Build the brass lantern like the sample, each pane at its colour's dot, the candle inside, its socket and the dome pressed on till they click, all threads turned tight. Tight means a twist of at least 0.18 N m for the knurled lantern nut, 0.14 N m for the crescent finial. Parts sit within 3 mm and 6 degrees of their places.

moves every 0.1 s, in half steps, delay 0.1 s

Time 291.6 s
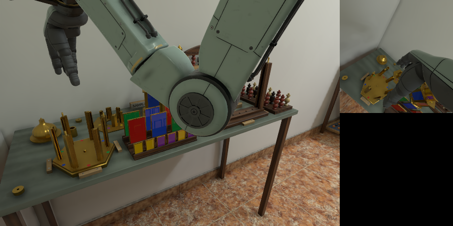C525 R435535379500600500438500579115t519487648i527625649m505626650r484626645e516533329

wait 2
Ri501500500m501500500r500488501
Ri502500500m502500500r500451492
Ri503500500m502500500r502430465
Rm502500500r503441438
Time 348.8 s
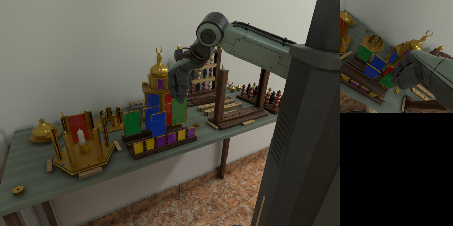C525 R509565417500600501448499586000t520547648i530565650m509564650r487550569e608530367

R434428436500470500500
R411442443500468500500
R398454452500468500500
R391462456500468500500
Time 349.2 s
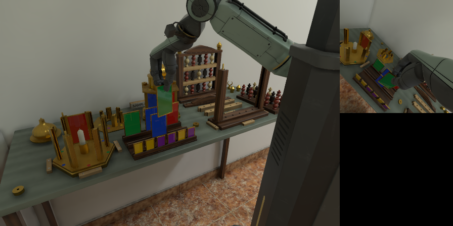C525 R494550404499600502431498572000t520547648i530565650m509564650r487551567e597531372

R387468461499468501500
R385470465499468501500
R384474469500468503500
R381480472500468503500
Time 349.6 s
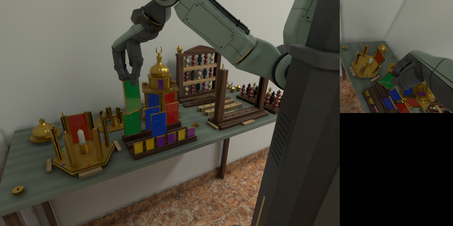C525 R469543396499600502415498553000t520547648i530565650m509564650r487551567e574530375

R382484475499468504500
R379486478499468504500
R379492481500468503500
R380498482500468503500
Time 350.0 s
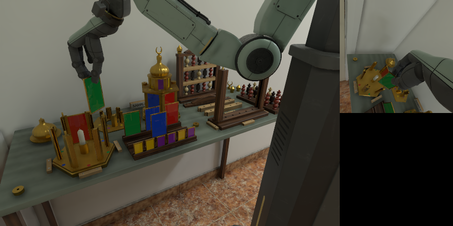C525 R442540391498600502405498531000t520547648i530565650m509564650r487551567e552525377

R390504483499472504500
R406510487499476504500
R430518493499480504500
R455524496499488504500
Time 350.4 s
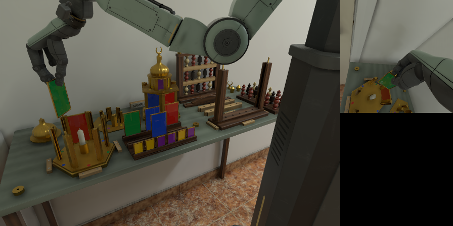C525 R420542387497600501401497511000t520547648i530565650m509564650r487551567e534515379

R477522498499494504500
hold
hold
R501502501
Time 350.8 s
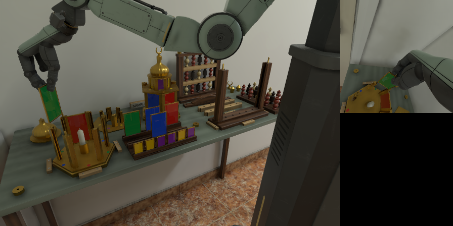C525 R415545387496600500400496506000t520547648i530565650m509564650r487551567e530513380

hold
hold
hold
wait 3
R500500500500498500500
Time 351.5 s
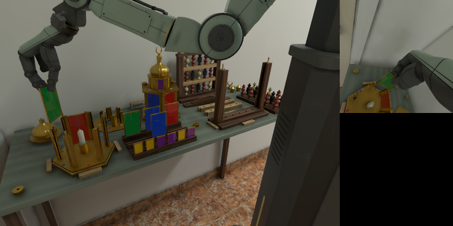C525 R415545387495600500400495507000t520547648i530565650m509564650r487551567e530513380

R500502500500492500500
R500504500500490500500
R499504501499490499500
R499506499499490499500
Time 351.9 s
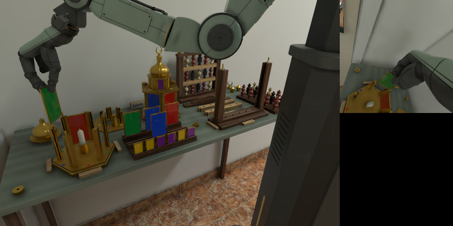C525 R415546387496600500400496501000t520547648i530565650m509564650r487551567e530513381

R500508500
R501510499
R501510499
R501510499
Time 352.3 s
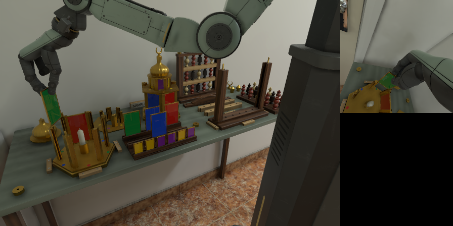C525 R415548387496600499400496498000t520547648i530565650m509564650r487551567e530512381

R501510501
R500508500
hold
R500500500
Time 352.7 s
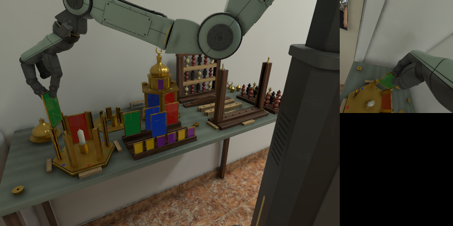C525 R415550387496600499400496498000t520547648i530565650m509564650r487551567e530513381

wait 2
R500514500
R500532500t500513495i499495498r500501500
R501548499
R500554500
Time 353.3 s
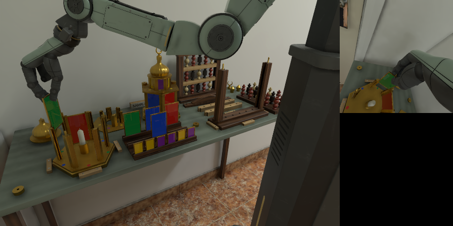C525 R415554387496600499400496498000t520547648i530565650m509564650r487551567e531513381

R500558500
R501560501
R503554500
R501546499
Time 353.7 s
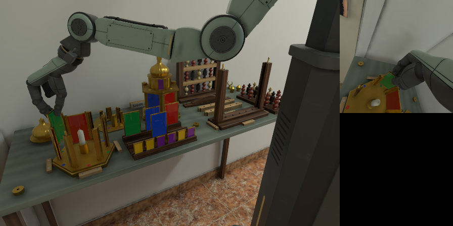C525 R415567387497600499400496498000t520547648i530566650m509564650r487552567e532514381

R501534499
R500524500
R500512500
hold
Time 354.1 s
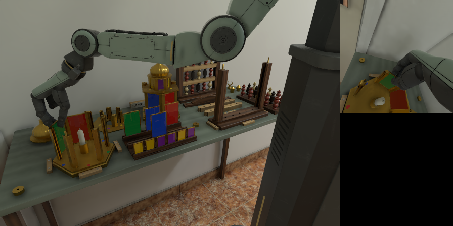C525 R415575387496600499400496498000t520547648i530566650m509564650r487552567e532514381

hold
R501502499t500510497i500496499m499493497
Rt500503499i500499500m500498499
R500502500t500499500i499500500m500501500
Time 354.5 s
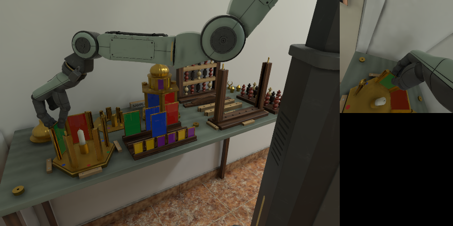C525 R415576387496600499400496498000t519546648i531566650m509564650r487552567e532514381

Ri499501500
Rm500501500
R500496500t500499500i500501500m500501500
R501478501t500497500i500503500m500503500
R504456501500502500500t500499500i500501500m500501500r500500501
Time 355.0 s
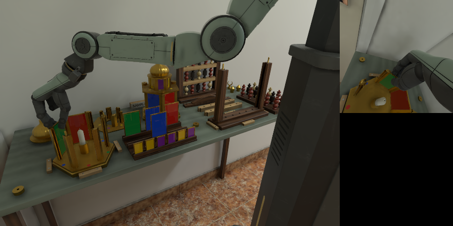C525 R415575387496600499400496498003t519544648i530567650m509566650r487552567e532514381

R527446506500506500500t500496500i500504500m500505500r500499503
R553446513501514499500t500494500i501506500m500507500r500498506
R577462522501526499500t500495501r500499506
R593480529500538497500t500498500m499504500r500499507
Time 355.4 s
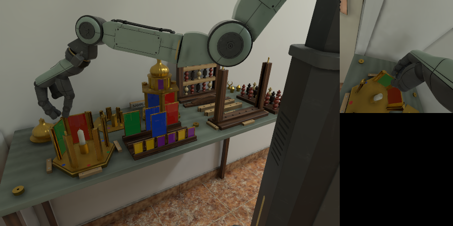C525 R421565388496600500400496503012t519540648i530571650m509571650r487551570e538518380

R606492533500544497500i500501500r500499506
R612496535500546497500r500498505
R615502535500548497500t500499500
R616506536498550496500
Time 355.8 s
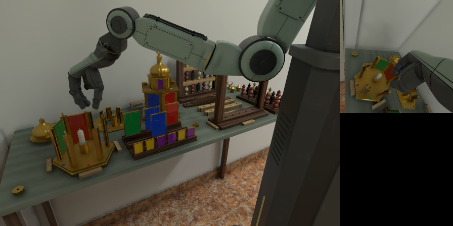C525 R443562395496600500406496534017t519538648i531575650m508575650r487549578e558526378

R616508539500550494500
R615510541501550496500
R613512539500548497500
R612514538498548496500
